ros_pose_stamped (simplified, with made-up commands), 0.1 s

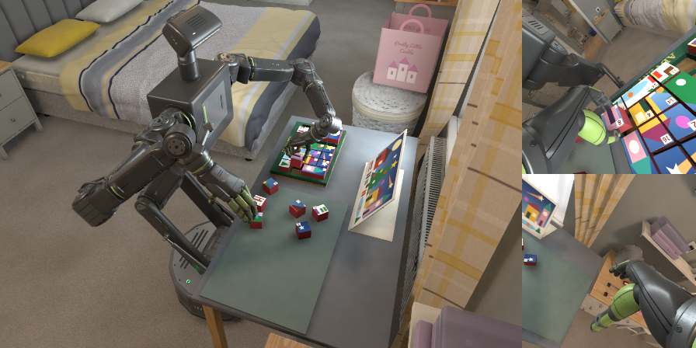R 352 -410 1176, 0 0 -100, 100 0 0, 96, tips 15 -12 123, 21 106 124, 4 106 125, -13 107 122, -28 104 102. L 347 181 869, -9 -9 -99, 100 -2 -9, 41, tips 15 -18 125, 23 -74 125, 6 -74 125, -10 -43 56, -22 -42 51. Base. Camera 692 -1000 1909, -29 67 -68, 93 36 -4
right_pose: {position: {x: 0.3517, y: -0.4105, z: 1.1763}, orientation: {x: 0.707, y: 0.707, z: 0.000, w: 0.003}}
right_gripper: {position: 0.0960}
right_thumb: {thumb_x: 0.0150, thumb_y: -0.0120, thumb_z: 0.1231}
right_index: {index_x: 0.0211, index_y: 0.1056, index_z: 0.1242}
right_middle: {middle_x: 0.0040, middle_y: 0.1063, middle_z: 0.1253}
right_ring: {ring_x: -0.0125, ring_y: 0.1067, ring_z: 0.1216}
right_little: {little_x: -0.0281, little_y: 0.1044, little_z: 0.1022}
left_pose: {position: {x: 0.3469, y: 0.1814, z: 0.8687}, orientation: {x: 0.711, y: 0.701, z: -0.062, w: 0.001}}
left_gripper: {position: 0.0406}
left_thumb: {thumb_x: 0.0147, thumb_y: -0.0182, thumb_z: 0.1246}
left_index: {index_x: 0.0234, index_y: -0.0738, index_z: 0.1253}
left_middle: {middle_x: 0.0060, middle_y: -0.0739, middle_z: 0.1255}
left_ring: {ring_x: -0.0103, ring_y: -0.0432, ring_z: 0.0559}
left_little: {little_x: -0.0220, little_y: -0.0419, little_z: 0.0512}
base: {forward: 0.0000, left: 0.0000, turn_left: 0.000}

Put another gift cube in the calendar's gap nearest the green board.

right_pose: {position: {x: 0.3518, y: -0.4106, z: 1.1763}, orientation: {x: 0.707, y: 0.707, z: 0.000, w: 0.003}}
right_thumb: {thumb_x: 0.0149, thumb_y: -0.0120, thumb_z: 0.1231}
left_pose: {position: {x: 0.3457, y: 0.1811, z: 0.8597}, orientation: {x: 0.710, y: 0.701, z: -0.061, w: -0.001}}
left_gripper: {position: 0.0262}
left_thumb: {thumb_x: 0.0163, thumb_y: -0.0322, thumb_z: 0.1215}
left_index: {index_x: 0.0228, index_y: -0.0673, index_z: 0.1241}
left_middle: {middle_x: 0.0065, middle_y: -0.0674, middle_z: 0.1230}
left_ring: {ring_x: -0.0107, ring_y: -0.0428, ring_z: 0.0553}
left_little: {little_x: -0.0216, little_y: -0.0419, little_z: 0.0512}
